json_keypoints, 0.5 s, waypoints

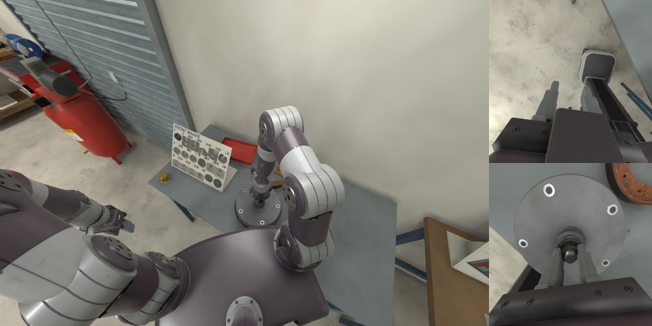R 321 -175 164, 1 0 -100, 33 -94 0, 26. L 264 360 319, 1 0 -100, -6 -100 0, 40. Base. Camera 10 -20 925, 57 -15 -81, -25 -97 0
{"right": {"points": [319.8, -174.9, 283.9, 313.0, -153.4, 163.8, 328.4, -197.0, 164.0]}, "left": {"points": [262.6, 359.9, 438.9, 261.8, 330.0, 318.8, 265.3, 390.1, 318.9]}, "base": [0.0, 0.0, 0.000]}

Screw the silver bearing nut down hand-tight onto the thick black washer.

{"right": {"points": [324.0, -173.5, 283.3, 316.2, -143.0, 163.5, 336.5, -200.8, 163.1]}, "left": {"points": [264.4, 361.5, 438.0, 263.5, 331.6, 317.9, 267.0, 391.7, 318.0]}, "base": [0.1, 0.0, 0.000]}
